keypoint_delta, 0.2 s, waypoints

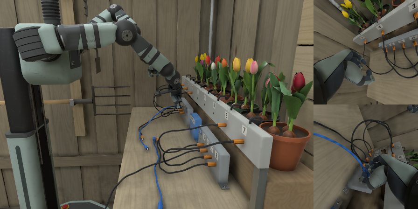R 106 302 1055, 29 96 1, -3 0 100, 1, tips 13 31 90, 15 50 92, 5 39 52, -8 37 47. L -13 167 1225, 0 100 0, -73 0 -68, 12, tips 14 -22 90, 14 -57 91, 6 -37 63, -8 -34 55. Base. Camera 1198, 0 26 97, 100 1 0

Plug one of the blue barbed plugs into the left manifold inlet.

R499500500500500505501500496t503512494i502488493m500500500r500500500 L500500500496499496503499502t500500500i500499500m500500500r500500500 B500500500
